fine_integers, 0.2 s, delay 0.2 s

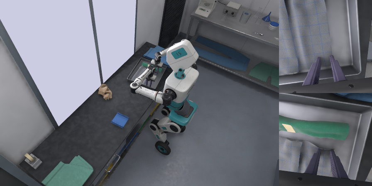R 428 -234 20, 0 0 -100, -98 -20 0, 30. L 379 -19 18, 0 0 -100, -98 -20 0, 30. Base. Camera -290 1231 1639, 33 -53 -78, -81 -58 6
42774,-23380,2032,-24375,19802,-4,2973,37927,-1916,1777,-24354,19784,-26,3001,0,0,0

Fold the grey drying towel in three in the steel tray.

42745,-23360,1626,-24369,19806,0,2973,37922,-1919,1474,-24356,19780,0,3000,-5,0,0
